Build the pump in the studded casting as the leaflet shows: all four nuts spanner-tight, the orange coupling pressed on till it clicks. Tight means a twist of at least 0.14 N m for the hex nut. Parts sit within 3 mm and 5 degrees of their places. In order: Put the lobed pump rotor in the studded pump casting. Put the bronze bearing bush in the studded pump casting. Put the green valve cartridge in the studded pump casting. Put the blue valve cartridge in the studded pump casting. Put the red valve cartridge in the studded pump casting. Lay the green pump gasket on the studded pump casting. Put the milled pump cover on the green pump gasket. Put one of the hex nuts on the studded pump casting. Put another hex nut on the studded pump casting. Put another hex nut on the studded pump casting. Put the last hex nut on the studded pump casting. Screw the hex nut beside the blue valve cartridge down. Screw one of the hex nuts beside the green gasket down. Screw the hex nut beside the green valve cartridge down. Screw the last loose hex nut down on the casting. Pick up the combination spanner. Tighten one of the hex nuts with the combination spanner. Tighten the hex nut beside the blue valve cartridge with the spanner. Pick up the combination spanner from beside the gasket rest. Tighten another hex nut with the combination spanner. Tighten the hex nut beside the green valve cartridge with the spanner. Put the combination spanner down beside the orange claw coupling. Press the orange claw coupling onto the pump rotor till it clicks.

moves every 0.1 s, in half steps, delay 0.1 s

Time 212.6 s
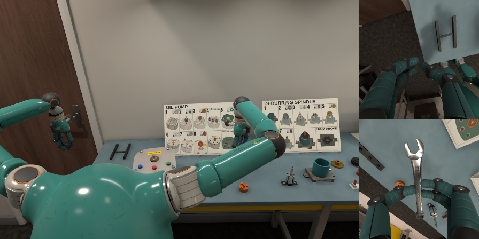C528 R559667490500600501556500583007t500486630i512511631m488510631e568614416 L357648481499600500594501466002t500510646i512491647m488490647e312595423

R426494528500444500500
R428496528502444500500
R428496528502446500500
R428496526500444500500
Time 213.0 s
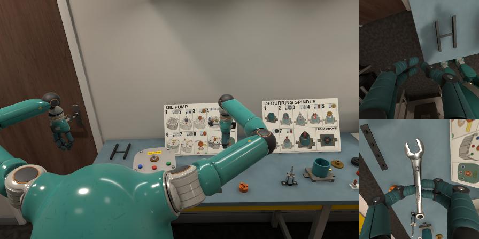C528 R543666496499600501517499599007t500486630i512511631m488510631e564616424 L357648481499600500594501466002t500510646i512491647m488490647e312595423

R428496526500444500500
R428496528500444500500e465500542
R426494528500444500500
R426494528502446500500
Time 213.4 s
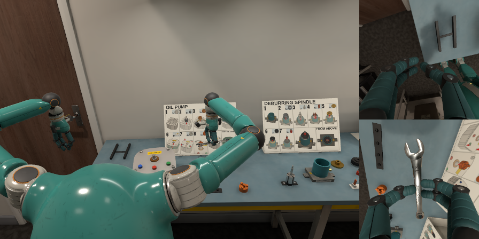C528 R527665502499600501474499597007t500486630i512511631m488510631e557618433 L357648481499600500594501466002t500510646i512491647m488490647e312595423

R428494528502446500500
R428496526500444500500
R428496526500444500500
R428496528502444500500
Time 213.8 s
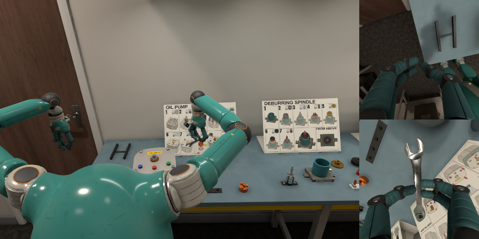C528 R511664508499600501437498577007t500486630i512511631m488510631e547618443 L357648481499600500594501466002t500510646i512491647m488490647e312595423

R426494528502444498500
R428494526502444498500
R428494526502444500500
R428496526502444500500
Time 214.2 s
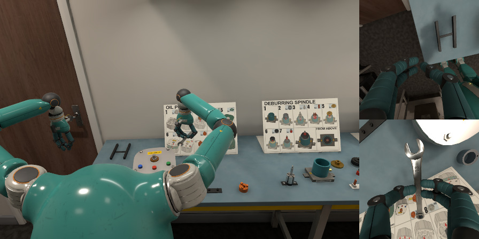C528 R495663514499600502410498544007t500486630i512511631m488510631e535618451 L357648481499600500594501466002t500510646i512491647m488490647e312595423

R428496528502446498500e434486528
R426496528502444498500 Le502490496
R426500526500448500500
R432512524500466500500
